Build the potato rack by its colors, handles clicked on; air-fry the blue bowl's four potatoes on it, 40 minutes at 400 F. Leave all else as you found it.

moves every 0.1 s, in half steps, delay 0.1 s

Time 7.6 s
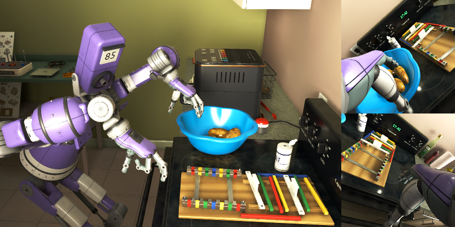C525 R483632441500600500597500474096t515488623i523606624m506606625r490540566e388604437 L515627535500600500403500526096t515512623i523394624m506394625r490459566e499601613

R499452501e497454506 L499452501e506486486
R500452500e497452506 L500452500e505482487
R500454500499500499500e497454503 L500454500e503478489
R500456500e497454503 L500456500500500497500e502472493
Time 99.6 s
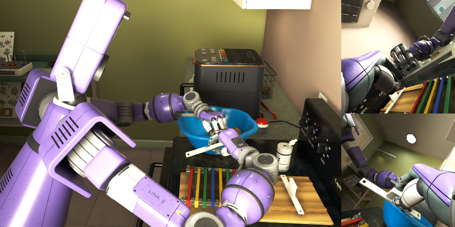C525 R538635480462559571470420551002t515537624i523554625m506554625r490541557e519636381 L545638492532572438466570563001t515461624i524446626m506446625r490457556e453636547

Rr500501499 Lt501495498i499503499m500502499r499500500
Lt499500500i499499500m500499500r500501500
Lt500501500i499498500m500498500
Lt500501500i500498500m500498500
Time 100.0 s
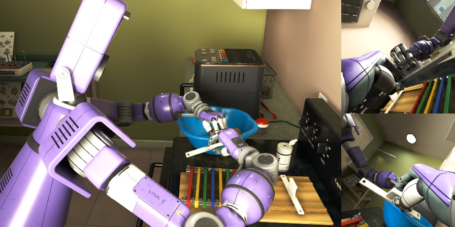C525 R538635480462560571470420551002t515537624i523554625m506554625r490542556e519636381 L545638492532572438466570563004t515463625i523444626m506444626r490458556e453636547

Lt500502500i500498500m500498500
Lt500505500i500494500m500495500r500500502
Lm500495500r500501505
Lr500502506
Lr500502506
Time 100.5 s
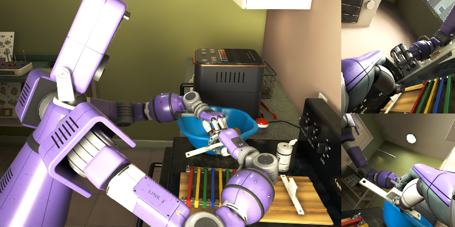C525 R538635480462560571470420551002t515537624i523554625m506554625r490542556e519636381 L545638492532572438466570563014t515468625i523438626m506439626r490459559e453636547

Lr500501505
hold
hold
hold
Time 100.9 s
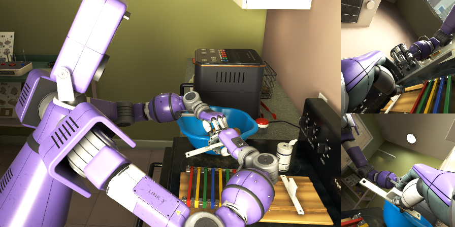C525 R538635480462560571470420551002t515537624i523554625m506554625r490542556e519636381 L545638492532572438466570563016t515468625i523437626m506438626r490460566e453636547

Lr500500501
hold
L500498502
L495488512
L490476521
L485468529
R500502502498500500500 L483468537502500500500
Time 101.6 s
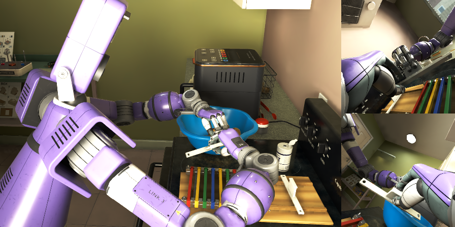C525 R538635480462559571470420551002t515537624i523554625m506554625r490542556e519636381 L543635495532572438466570563016t515468625i523437626m506438626r490460566e452635549

R499504506488508497500e499498494 L484474547511498507500
R499506514478516496500 L485480559523496514500
R498510522464524495500 L484490573536494521500e491426539
R500514526457528492500 L482496587544492526500
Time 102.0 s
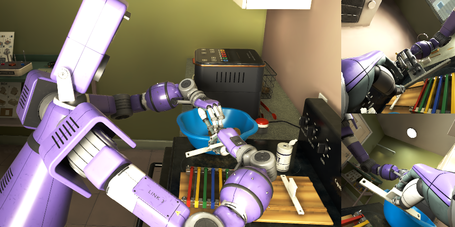C525 R538636482468568567473426562002t515537624i523554625m506554625r490542556e519633379 L540630506529580447461560570016t515468625i523437626m506438626r490460566e449625555

R500514528455530492500 L481500597548492530500
R499516530455532492500 L484502595548492530500
R501516530455532492500 L486502589548492528500
R499514532453532490500 L487502581544492526500
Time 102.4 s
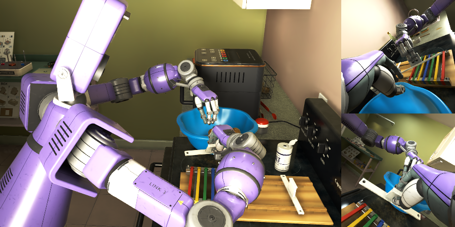C525 R539641487485588546485452587002t515537624i523554625m506554625r490542556e524622380 L536631526513597478448525581016t515468625i523437626m506438626r490460566e450610559

R499514530455532490500 L489502561532494521500
R501516530455532492500 L492500541523496514500
R504520526461530493500 L496500520
R504524522468524493500 L499500506
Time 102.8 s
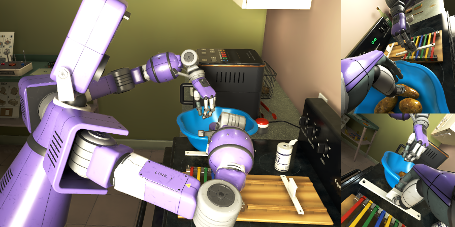C525 R539645492497599517504483599002t515537624i523554625m506554625r490542556e530617391 L533631538500600499443501582016t515468625i523437626m506438626r490460566e452603558

R501530514480514496500
R499532506
R500522500
hold
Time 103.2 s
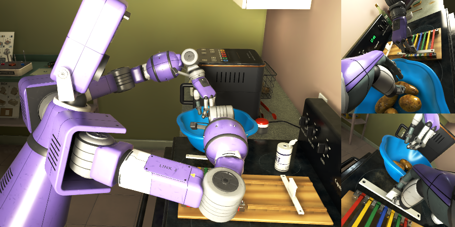C525 R540651494500600505512495599002t515537624i523554625m506554625r490542556e531618395 L533631539500600500443500582016t515468625i523437626m506438626r490460566e452604558

R500500500
hold
R500500500
R501506494500500498500
R499512488
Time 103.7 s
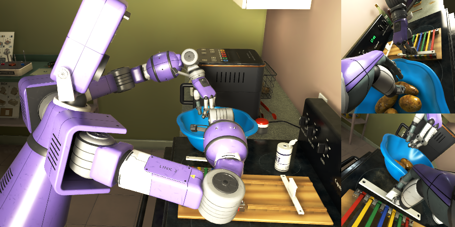C525 R540652494501600505512495599002t515537624i523554625m506554625r490542556e531618395 L533631538500600500443500582016t515468625i523437626m506438626r490460566e452604558

R497516486500500498500
R499518486500500498500
R499518492
R500516496
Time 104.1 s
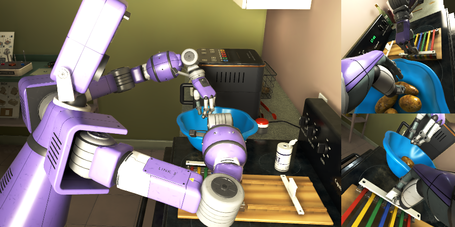C525 R539655491502600505512495599002t515537624i523554625m506554625r490542556e530619392 L533631538500600500443500582016t515468625i523437626m506438626r490460566e452604558

R500512500
R500512500
R500508500
R500504500
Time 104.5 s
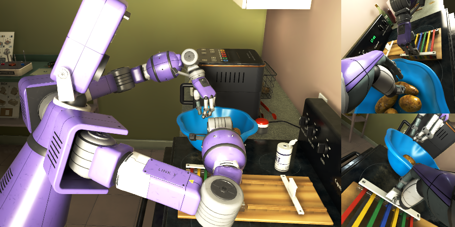C525 R539657491502600505512495599001t515538624i523554625m506554625r490542556e529620392 L533631538500600500443500582016t515468625i523437626m506438626r490460566e452604558

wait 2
R500500500t500506498i500497499m500497498
Rt501500500i500499500m500499500
Rt500499500i500501500m500501500
Rt500499500i499502500m500502500
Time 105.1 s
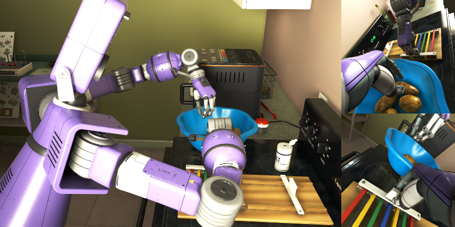C525 R539657491502600505512495599004t515536624i523554626m506555625r490542556e529620392 L533631538500600500443500582016t515468625i523437626m506438626r490460566e452604558

Rt500498500i500503500m500503500
Rt500498500i500503500m500503500
Rt500496500i500505500m500506500r500499504
Ri500505500r500499505
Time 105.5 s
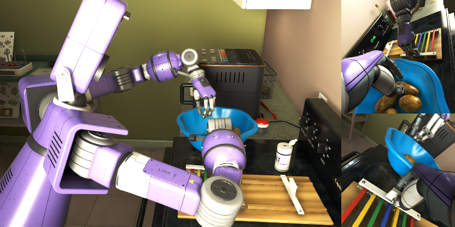C525 R539657491502600505512495599009t515534624i523558625m506558625r490542556e529620392 L533631538500600500443500582016t515468625i523437626m506438626r490460566e452604558

Rt500498500r500499505
Ri501502500r500499505
Rr500499505
hold
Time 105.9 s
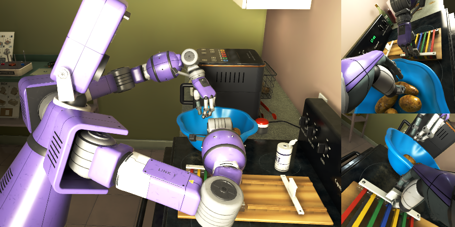C525 R539657491502600505512495599016t515531624i524562625m506562625r490540563e529620392 L533631538500600500443500582016t515468625i523437626m506438626r490460566e452604558

hold
R500498500
R500492500
R500482500
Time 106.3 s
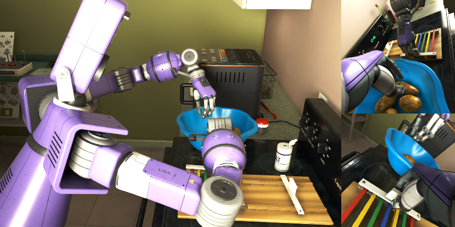C525 R539657491502600505512495599016t515531624i524562625m506562625r490540566e529620392 L533631538500600500443500582016t515468625i523437626m506438626r490460566e452604558

R500470500
R500456500
R510458495500508500500
R532478483500524500500
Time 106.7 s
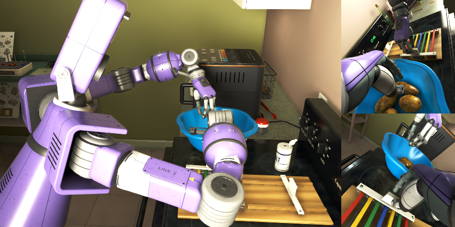C525 R540649491502600505514494599016t515531624i524562625m506562625r490540566e530617392 L533631538500600500443500582016t515468625i523437626m506438626r490460566e452604558

R553496471500540500500
R567502464500550500500
R574502462500556500500
R576502460500560500500
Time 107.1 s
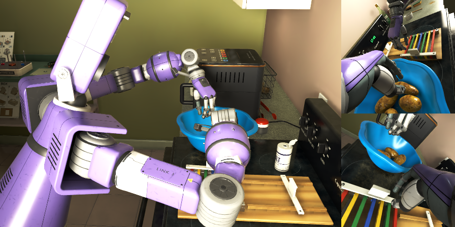C525 R553649484503600504545495589016t515531624i524562625m506562625r490540566e529616388 L533631538500600500443500582016t515468625i523437626m506438626r490460566e452604558

R574502460502558500500
R574502460500556500500
R576502460500558500500e502494502
R576502460500558500500e505494508
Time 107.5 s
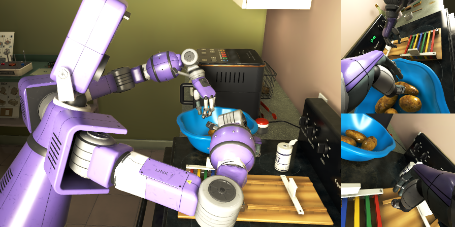C525 R568649476504600503577495563016t515531624i524562625m506562625r490540566e529616387 L533631538500600500443500582016t515468625i523437626m506438626r490460566e452603558

R574502460500558500500e507496513 Le500494502
R574502462500558500500
R574500462500556500500
R572502462500556500500
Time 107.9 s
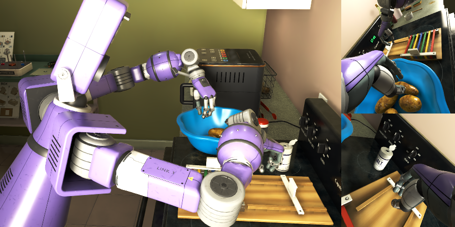C525 R583650467505600501596495527016t515531624i524562625m506562625r490540566e530615391 L533631538500600500443500582016t515468625i523437626m506438626r490460566e452603558

R569504466500550498500
R562508475500538498500
R554510485500524500500
R545512492
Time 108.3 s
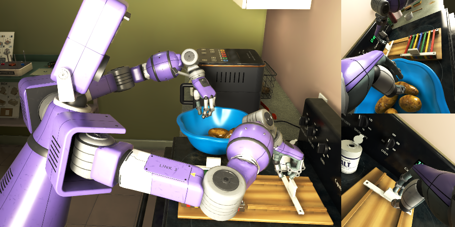C525 R596651462505600500600495499016t515531624i524562625m506562625r490540566e532616397 L533631538500600500443500582016t515468625i523437626m506438626r490460566e452603558

R532510499
R516506499
hold
hold
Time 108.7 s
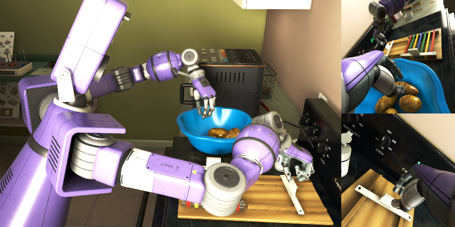C525 R601652461505600500600495498016t515531624i524562625m506562625r490540566e532616399 L533631538500600500443500582016t515468625i523437626m506438626r490460566e452603558

hold
R498512502
R496522504
R496530504
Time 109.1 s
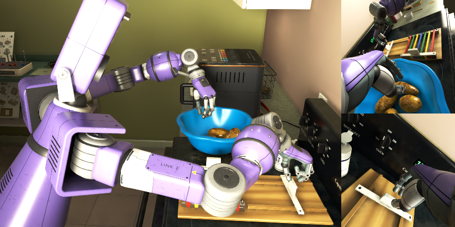C525 R600655462505600500600495498016t515531624i524562625m506562625r490540566e532617399 L533631538500600500443500582016t515468625i523437626m506438626r490460566e452603558

R500532502
R500530500e498506500
R500528500t500502500i500497500m500497500e498504498
R500518500t500504500i500495500m500495500
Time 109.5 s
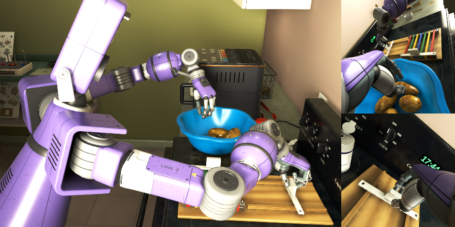C525 R600661462505600500600495498015t515532624i524562625m506562625r490540566e532619399 L533631538500600500443500582016t515468625i523437626m506438626r490460566e452603558

R500508500i500495500
Rt500503500i500495500m500495500
Rt500503500i500495500m500495500
Rt500503500i500495500m500495500
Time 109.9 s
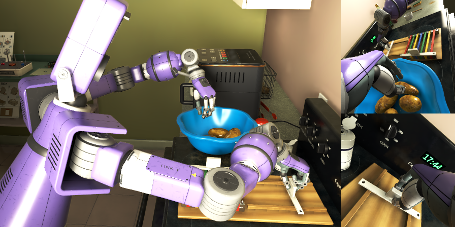C525 R600662462505600500600495498005t515536624i524555626m506555625r490540566e532619399 L533631538500600500443500582016t515468625i523437626m506438626r490460566e452603558

Rt500500501m500497500
Rt501505499i499498499m500498499
Rt501511496i498496498m500497497r500500497
Rt502515494i498495497m500495496
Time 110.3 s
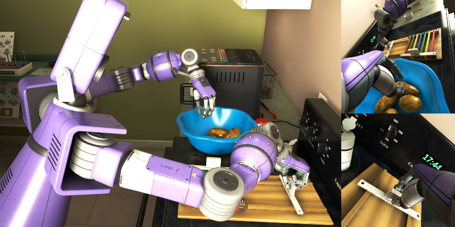C525 R600662462505600500600495498003t515536624i524554626m506554625r490540565e532619399 L533631538500600500443500582016t515468625i523437626m506438626r490460566e452603558

Rr500500497
Ri499492497m499493497r500500497
Rt501513496
Rr500500497
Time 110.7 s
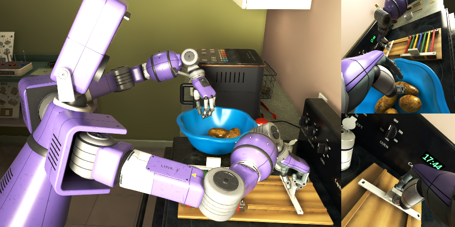C525 R600662462505600500600495498001t515537624i524553625m506554625r490540561e532619399 L533631538500600500443500582016t515468625i523437626m506438626r490460566e452603558

R500496500
R498482500i498493498r500501497
R494468499500498500500
R474468496500486500500
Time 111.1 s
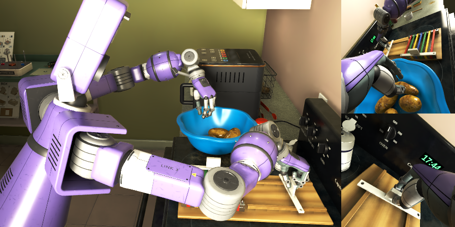C525 R600658462505600500600495499001t515537624i524553626m506554625r490541558e532618399 L533631538500600500443500582016t515468625i523437626m506438626r490460566e452603558

R453478490500470500500r500501498
R431488486500454500500
R417492483500444500500
R409492484500440500500
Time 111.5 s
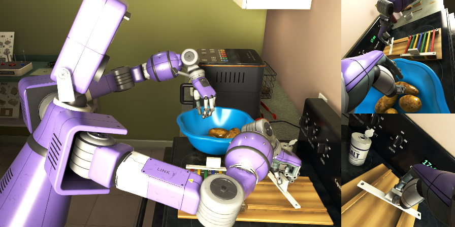C525 R587655460505600502596494527001t515537624i524553626m506554625r490542556e528617385 L533631538500600499443500582016t515468625i523437626m506438626r490460566e452603558

R409494484500440500500
R409494484500440502500
R409494484500440502500
R409494484500440502500
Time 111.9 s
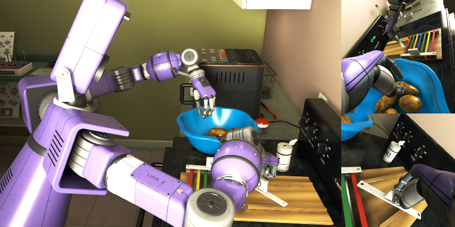C525 R568654457505600503576494564001t515537624i524553626m506554625r490542556e520613370 L533631538500600499443501582016t515468625i523437626m506438626r490460566e452603558

R409494484500440502500
R409492484500440502500
R409492484500440500500
R411494484500442500500
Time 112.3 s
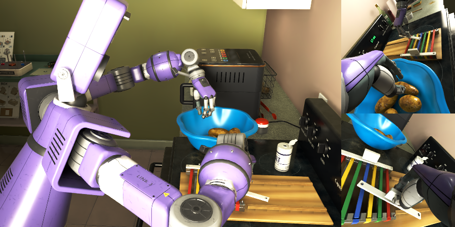C525 R550652453503600504544495590001t515537624i524553626m506554625r490542556e512608360 L533631538500600499443501582016t515468625i523437626m506438626r490460566e452603558

R417494487500444502500
R435496488500456502500
R457498492500470502500
R478498496500484502500
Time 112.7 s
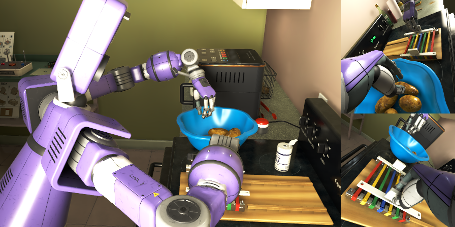C525 R536651451502600505514495599001t515537624i524553626m506554625r490542556e508605356 L533631538500600499443500582016t515468625i523437626m506438626r490460566e452603558

hold
R500500500
hold
R500502500502500502500
R501506494504502502500
